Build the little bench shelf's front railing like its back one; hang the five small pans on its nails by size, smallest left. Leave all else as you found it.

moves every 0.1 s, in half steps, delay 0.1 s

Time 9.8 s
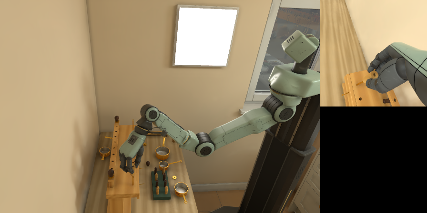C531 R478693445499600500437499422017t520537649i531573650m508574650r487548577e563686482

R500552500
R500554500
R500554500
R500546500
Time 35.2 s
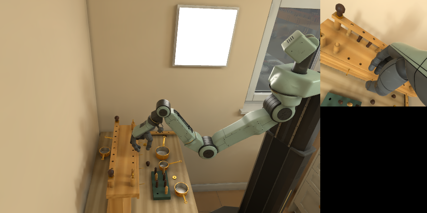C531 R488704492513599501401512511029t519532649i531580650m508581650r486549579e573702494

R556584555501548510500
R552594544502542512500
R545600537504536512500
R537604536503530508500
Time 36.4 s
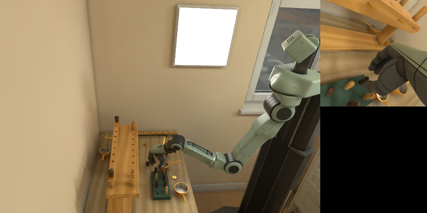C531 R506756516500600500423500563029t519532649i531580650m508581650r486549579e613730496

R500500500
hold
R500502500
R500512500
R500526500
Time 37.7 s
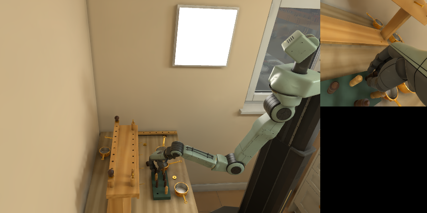C531 R506768515500600499422501563010t519542649i531571650m508571650r486549579e616731496

Rt502520493i498491496m500492496r500500496
Rt503521491i498491496m499491495
Rt502517493i498492497m499492496r500500496
Rt502516494i498491497m499490496r500500497
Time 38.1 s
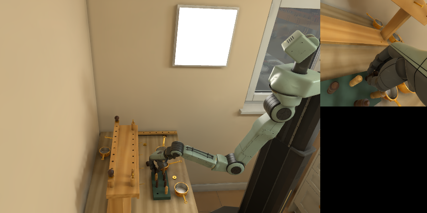C531 R506768515500600499422500563004t520546648i531569649m508570649r486549576e616731496

Rt502517494i498490496r500500497
Rt502518494i498489496r500501497
R500496500
R500482500t502517494i498490497r500501497
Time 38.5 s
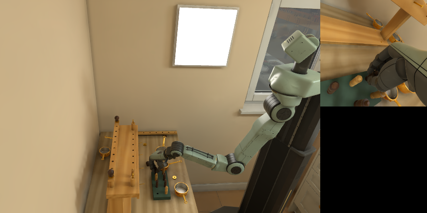C531 R506768515500600499422500563004t520546648i531568649m507569649r486549572e616731496

R498462500
R497442494502496500500t501515495m500493497r500501497
R496424488504494498500i498491497
R496406484503492494500t501514495r500501498
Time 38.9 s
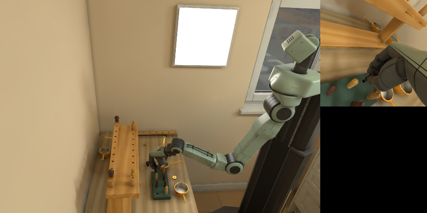C531 R506760515500600500422500562003t520546648i531568650m507568649r486550569e614730496

R496392482501490490500t501513495i498492497m500494497r500501499
R492386483498490488500t501511496i498493497
R486384482498490488500m501495498
R472390471497490490500
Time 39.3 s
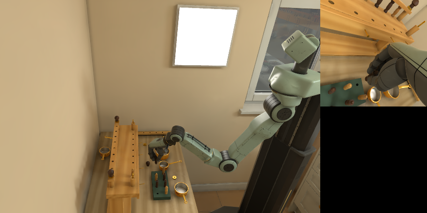C531 R505738511505600501418504557004t519545648i531568650m507568649r486552567e602725496

R460400459495486493500t501513496
R448414444496482497500i498492498m500494497
R441428431496478501500
R439442421497474504500
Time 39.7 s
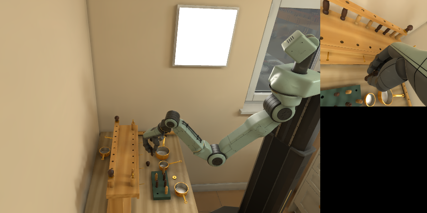C531 R499718504510599500413509549004t519545648i531568649m508569649r486552567e584713494

R440452413499474508500t501512496i498493497
R444464408499474510500t501510497i498494498m500495498
R447474406497474510500t501509497
R457486415497478510500i498495498
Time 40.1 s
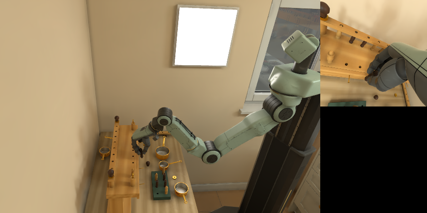C531 R485706487507600500405507532004t519545648i531568650m508569649r486552567e574703486

R469500431499482510500
R483518462m500496498
R494528489499496504500m500495498
R500522500t501510497i498493498m500495497
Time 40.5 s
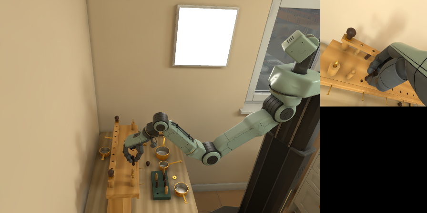C531 R476704469501600501401501516004t519545648i531569650m508569650r486552567e572700481

Rm500494497
hold
hold
R504510499499502504500t502510497m500495498
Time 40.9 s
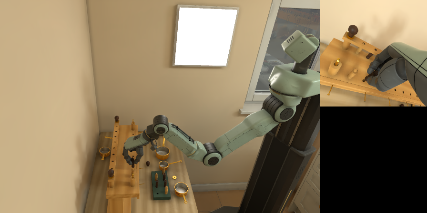C531 R476707469500600500401500515004t519545648i531568650m508569649r486552567e574702481

R506520501497500508500
R504522501497500508500
R502520500
R500518500
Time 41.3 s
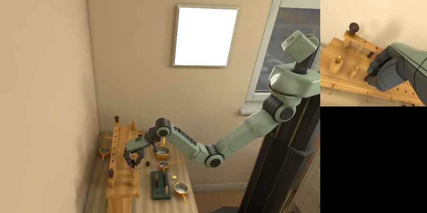C531 R476710469495600499401495516004t519545648i531568650m508569649r486552567e578706482

R500518500
Rt501509497i499494498
hold
R500510498
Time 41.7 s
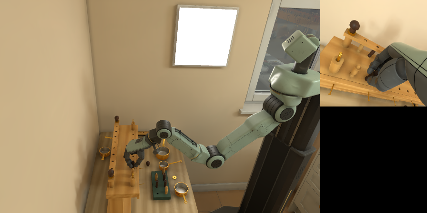C531 R476712469494600498401494516004t519545648i531568650m508569649r486552567e579707482

hold
Rt501507498i498495498m500496498
R500506500t500502499i499498499m500499499
R500504500499500496500t500499500i500501500m500501500
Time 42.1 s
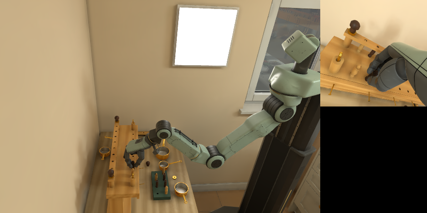C531 R476712469494600498401494516004t519545648i531568650m508569649r486552567e579707482

R500500500500500488500
R498496500500500482500t500499500i500501500m500501500
R494482499499500478500t500499500i500501500m500501500
R492472499499500478500t500497500i500503500m500503500
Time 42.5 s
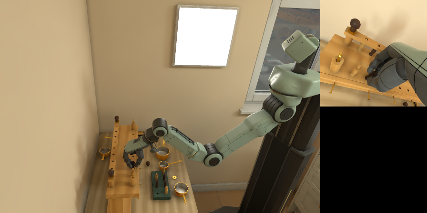C531 R476712469502600498401502516008t519543648i532570650m508570649r486552567e575703482

R496476499498500486500t500496500i500504500m500505500
Ri500503500m500504500
Ri500502500m500501500r500499502
Ri499501500r500498506
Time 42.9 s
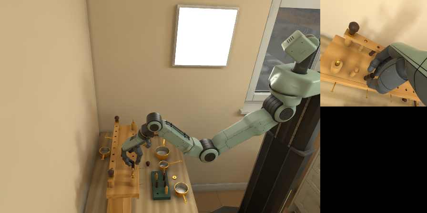C531 R476708469513599497402513516016t519539648i532574650m508575649r486552567e569696482

R500496500t501500501i499497500m500500501r500497512
R500484500t501503501i499494500m500497501
R500470500m500496501
R500476500t500505500i500496500m500494500
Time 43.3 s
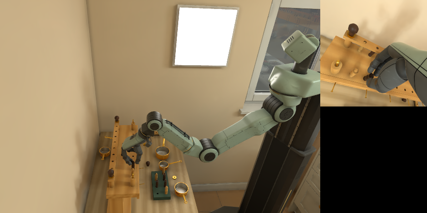C531 R476707469512599497402513516015t519539649i531572650m508574650r487548578e569695482

R500490500t500504499i500498499m500498499
Rt501511496i499494498m500495497r500500498
Rt500501500i500499500m500499500r500500501
Rt500505498i500497499m500496499r500500499
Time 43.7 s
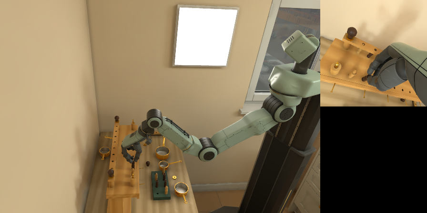C531 R476703469512599497402513516002t520546648i530567649m508569649r486548579e567693481

R500502500t501510497i499495498m500494498r500500497
R500510500t501514495i499493498m500493497
R500518500t501508497i499496498m500497498r500500496
R502518500t499492502i500503501m500504502r500500503
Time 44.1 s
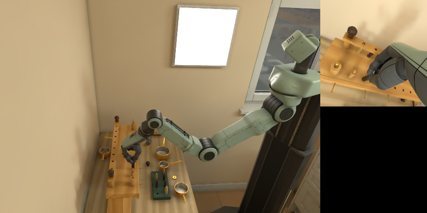C531 R476704469512599497402513516000t520552646i530564649m508564648r486548576e568694481

R502518500t499489503i501506502m500505503
R502516500i502507503m500507504r500500504
Ri502507503m500507504
R498518500t500499501i501507503m501507504
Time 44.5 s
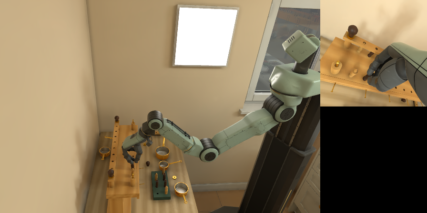C531 R476705469511599497402512516001t519545648i530564649m508565648r486548579e569695482

Ri501508503m501506503
R498514500
R498498500t500501500i501509502
R498480500502498498500t500499500i501511502m501507502
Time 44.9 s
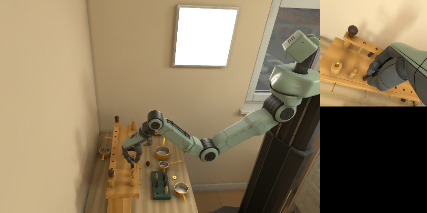C531 R476705469512599497402512516003t519544649i531565650m508568650r486548580e569695482

R500456502500492502500t500496500i500512501m501509501
R509440505501482504500t500492500i499508499m500508499
R522448515501468506500t500490500i499505499m499506498
R533474524501454508500t500492500i500502499
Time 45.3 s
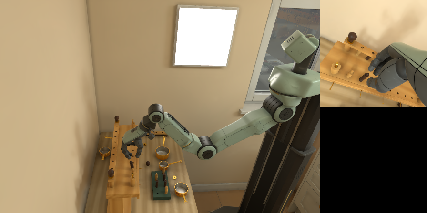C531 R477695470510599499401510506020t519539649i531579651m509578651r486548580e566692482

R547510534501446508500
R558540541503442506500
R564568544502446504500
R566586544502452502500
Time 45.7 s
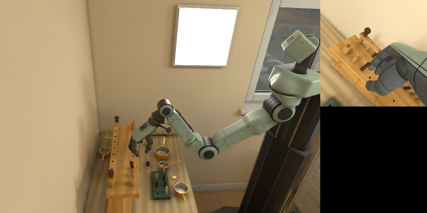C531 R486697477504600503404505471028t519533649i531580650m508580650r486548580e571700491

R562598540500458498500
R555604537499462496500
R551608534498464498500
R546610528494468499500
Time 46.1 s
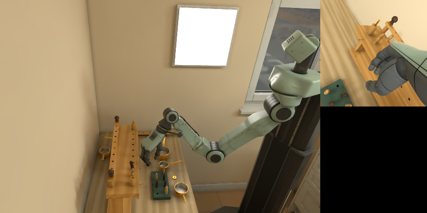C531 R501721486502600505421505438028t519533649i531580650m508580650r486548580e586714500

R539610523494474499500
R529610518494478501500
R518600512494486501500
R509584505496492501500
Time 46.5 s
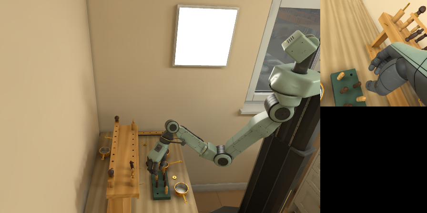C531 R508742491501600501434501425028t519533649i531580650m508580650r486548580e599723503

R502562504
R500540502
R500520500
hold
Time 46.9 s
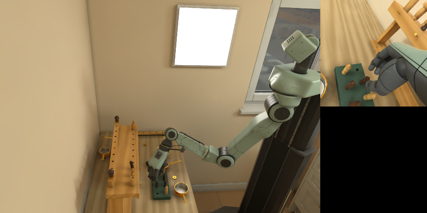C531 R509757492501600500437500423028t519533649i531580650m508580650r486548580e604725503

hold
hold
R500514500
R500528500
R500536500
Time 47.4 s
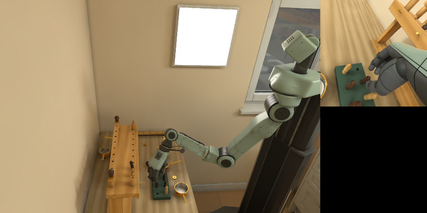C531 R509759492500600500437500423028t519533649i531580650m508580650r486548580e605726503

R498536500500500502500t501503500i500498500m500498500
R500530500t501506500i500494500m500495500
R502524500t500509500i500491500m500492500
R500514500t500504500i500494500m500490500
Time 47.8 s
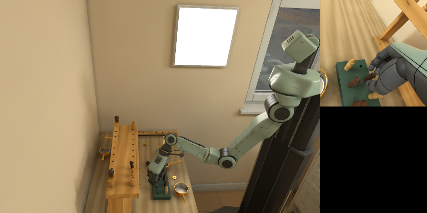C531 R509766492500600500437500423023t519535649i531578650m508578650r486548580e607727503

Rt500504500i500494500m500495500
Rt500504500i500495500m500496500
hold
R502500500t501509497i499496498m500494497r500500499
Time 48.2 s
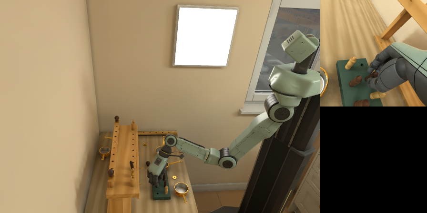C531 R509768492500600500437500423010t519541649i531570650m508570650r486548580e607727503

Rt502518493i498492496m500490495r500500496
hold
Rr500500496
Ri499492498m499490496r500500497
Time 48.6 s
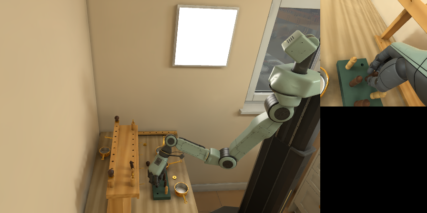C531 R509768492500600500437500423005t520544648i531568649m508569650r487548577e607727503

Rt501517494r500500497
R500496500t501518494i498491497m499489495r500501497
R500482500t501517494i498492497r500501497
R500464500t501516495m499490496r500501497
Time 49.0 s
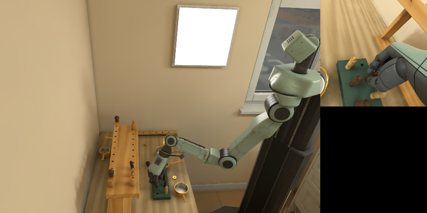C531 R509768492500600500437500423004t520544648i531567650m508568650r487549572e607727503

R498444498t501514495i498494498m499491496r500501497
R496428499502500500500
R490408497504498501500t500513496i499495498m500493497r500501498
R483398494505496505500t500512496r500502499
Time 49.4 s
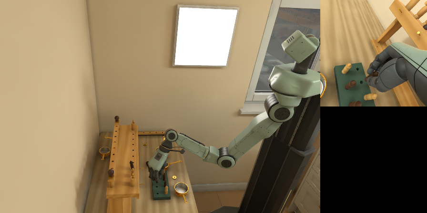C531 R508756491499600500437500423005t520544648i530567650m508568650r486550569e604725503

R475394491505498507500
R466394490505500507500t500511497
R460394489505502509500i499496499
R456396488504506512500
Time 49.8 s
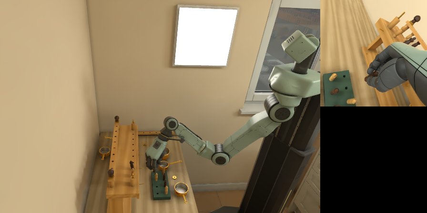C531 R503733490494600504438500422005t520543648i531567649m508568650r486552568e594720503

R452400486501512510500
R448402485499518508500t500510497m499494497
R439408482497526504500t500509497i499497498
R435420480494534501500
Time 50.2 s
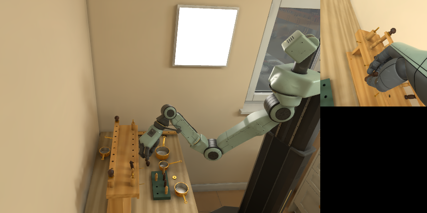C531 R492710487487599507431496428005t520543648i531567650m508568650r486552568e581710502

R437448480489542493500t499508498i499497499
R441480483488546487500t500511496i499496499m500493497
R456514490490540487500t500514495i499494498m500492496
R473536493493530489500
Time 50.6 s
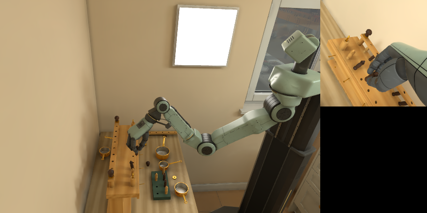C531 R480699483492600504415495448006t520543648i531568649m507568650r486552568e570698498

R488542498497516494500t500513496
R498536500
R502524500500502500500
hold
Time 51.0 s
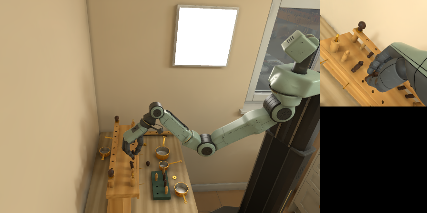C531 R475705482500600500407500465005t520543648i531567649m508568650r486552568e571699496

hold
hold
R500510500499498504500
R500518502499500506500
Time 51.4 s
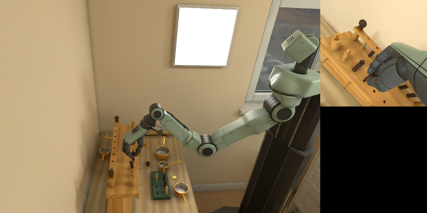C531 R475707482500600500406500465005t520543648i531567649m508568650r486552568e571700496

R502522502
R500518500
R500518500
R500516500
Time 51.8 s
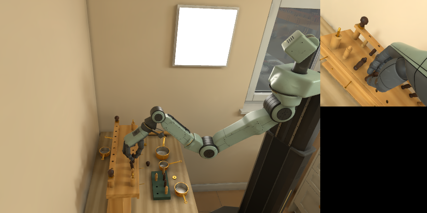C531 R475711482497600499406497465005t520543648i531567649m508568649r486552568e574703496

hold
Rt499514495
hold
hold
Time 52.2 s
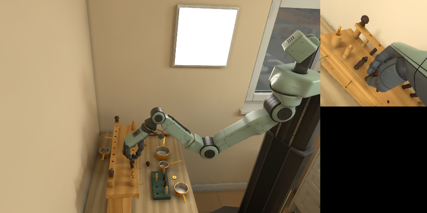C531 R475712482497600499406497465005t520543648i531567649m508568649r486552568e574703496

R500506500t500511497i499496499m500493498
R500502500t500504499i500499500m500498499
R500500498503500492500t500499500i500501500m500500499
R498496498506500483500m500500499
R496484499506500481500t500499500m500501500
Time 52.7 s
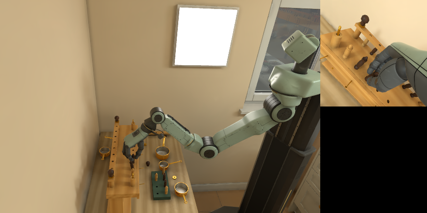C531 R475712482499600500406500465007t520543648i531568650m508569650r486552568e573702496

R496470501506500483500i500501500
R498476500t500498500i500503500m500503500
R500490500t500497500i500504500m500504500
Rm500503500
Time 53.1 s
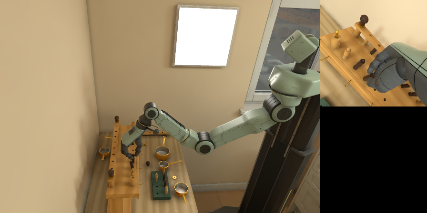C531 R474708482511599504407511465010t520541648i531569650m508570650r486552568e567694495

Ri500503500m500502500r500498504
R500498500t500502500i500499500m500499500r500496512
R500484500t500505500i500496500m500496500
R500470500
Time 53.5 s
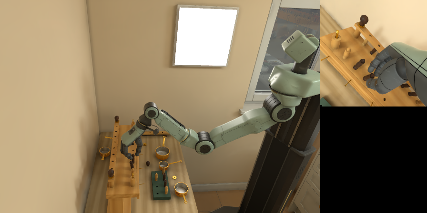C531 R474708482511599504407512465016t519538648i531573650m508574649r487549573e567694495

R500474500t500504500i500496500m500496500
R502488500t500503500i499499500m500499500
Rt501512496i499494498m500495497r500501498
R500500498t500501500i500499500m500499500r500500501
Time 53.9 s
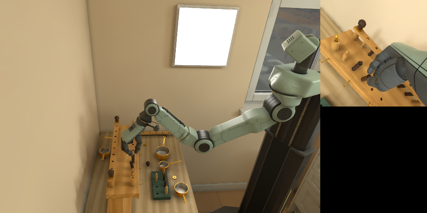C531 R475703482511599504407511465006t520544648i531568650m508569650r486548580e565692495

Rt500504499i500498500m500498500r500500499
R500504500t501509497i499496499m500495499r500500497
R500512500t500497501i500501501m500501501r500500501
R500518500r500500502
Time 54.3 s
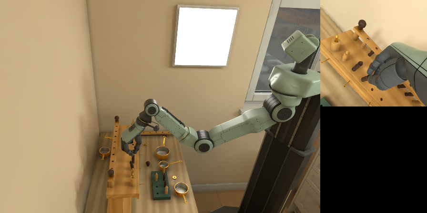C531 R475703482511599504407511465000t520551646i530565649m508565648r486549578e565692495

R502518500t499493503
R502516500t499496501
R500514500m501503502
Rt500499500m501504503
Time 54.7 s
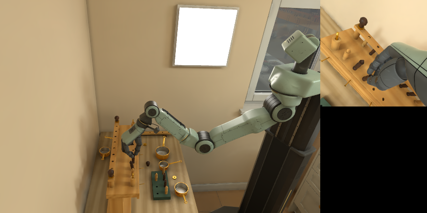C531 R475706482510599504407511465002t519544649i531567650m507564648r486548580e566693495

Rm501505504
Rm501506504
R502508500t500501500m501508505
R502496500t500502500
R502478498500498498500t500500499i500502500m501511505
